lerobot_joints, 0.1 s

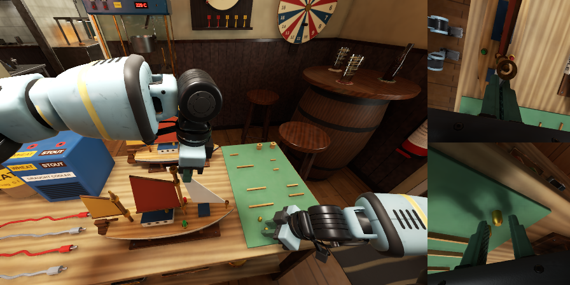R joints 100 68 -114 132 -140 41 -144, 379 -220 34, 34 37 -87, -73 68 0, 28. L joints 130 11 -93 96 104 -100 -6, 436 22 281, 0 20 -98, 100 0 0, 2. Torso joints 426. Base. Head -8 39. Camera 188 -11 586, 77 -10 -63, -13 -99 0
{"right_j1.pos": 99.6, "right_j2.pos": 68.3, "right_j3.pos": -114.4, "right_j4.pos": 132.2, "right_j5.pos": -140.3, "right_j6.pos": 40.7, "right_j7.pos": -144.0, "right_grip.pos": 25, "left_j1.pos": 129.7, "left_j2.pos": 10.7, "left_j3.pos": -92.9, "left_j4.pos": 95.9, "left_j5.pos": 103.9, "left_j6.pos": -99.7, "left_j7.pos": -5.7, "left_grip.pos": 2, "t1.pos": 426.3, "forward.pos": 0.0, "left.pos": 0.0, "turn_left.pos": 0.0, "pan.pos": -7.7, "tilt.pos": 39.3}

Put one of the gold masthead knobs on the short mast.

{"right_j1.pos": 98.3, "right_j2.pos": 68.0, "right_j3.pos": -114.3, "right_j4.pos": 131.5, "right_j5.pos": -142.1, "right_j6.pos": 40.1, "right_j7.pos": -143.2, "right_grip.pos": 25, "left_j1.pos": 128.5, "left_j2.pos": 10.8, "left_j3.pos": -93.5, "left_j4.pos": 96.5, "left_j5.pos": 102.8, "left_j6.pos": -98.9, "left_j7.pos": -5.3, "left_grip.pos": 0, "t1.pos": 426.4, "forward.pos": 0.0, "left.pos": 0.0, "turn_left.pos": 0.0, "pan.pos": -7.6, "tilt.pos": 39.2}
